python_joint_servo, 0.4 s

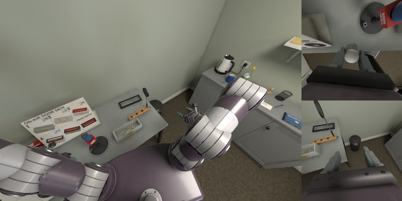R joints 64 3 54 120 109 51 -5, 328 -355 288, 78 8 -62, 18 -98 10, 70. L joints 58 44 -9 141 46 2 83, 219 434 213, 4 3 -100, 12 -99 -2, 43. Torso joints 858. Base. Camera 14 -20 927, 59 -16 -79, -27 -96 0
right.servo_j([1.111, 0.057, 0.951, 2.098, 1.899, 0.897, -0.082])
right.gripper.move(0.070)
left.servo_j([1.013, 0.775, -0.161, 2.465, 0.801, 0.029, 1.444])
left.gripper.move(0.043)
torso.move(0.858)
base.move(0.000, 0.000, 0.000)

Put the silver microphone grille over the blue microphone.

right.servo_j([0.734, 0.124, 0.946, 2.042, 2.033, 0.935, -0.082])
left.servo_j([0.771, 0.545, -0.271, 2.457, -0.021, 0.405, 2.549])
left.gripper.move(0.033)
torso.move(0.855)
